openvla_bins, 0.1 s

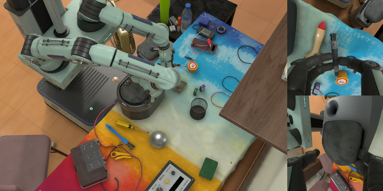R -31 -20 1660, -48 18 86, 71 65 26, 93, tips 0 -59 177, 15 58 178, -15 57 179. L 148 -166 1904, 25 48 84, 19 -88 44, 9, tips 0 17 159, 15 -15 160, -15 -14 160. Camera 2341, -4 -46 -89

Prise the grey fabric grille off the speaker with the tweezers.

128 128 128 128 128 128 157 128 128 128 128 128 128 128 128 128 128 129 131 128 128 128 0 128 128 128 128 128 128 128 128 128
